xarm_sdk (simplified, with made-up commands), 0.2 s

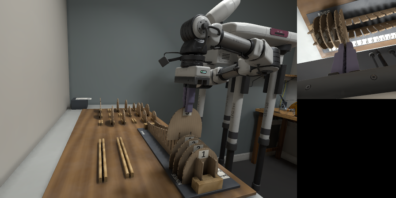R 591 401 195, 1 1 -100, 1 -100 -1, 3. Base. Camera 842 786 286, -31 -94 -16, -95 30 5
arm.set_servo_cartesian([590.9, 400.6, 195.1, -179.4, -0.7, 0.3])
arm.set_gripper_position(21)
base.move(0.0, 0.0, 0.0)

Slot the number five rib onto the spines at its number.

arm.set_servo_cartesian([590.0, 401.0, 189.1, -179.4, -0.7, 0.3])
arm.set_gripper_position(0)
base.move(0.0, -0.1, 0.0)
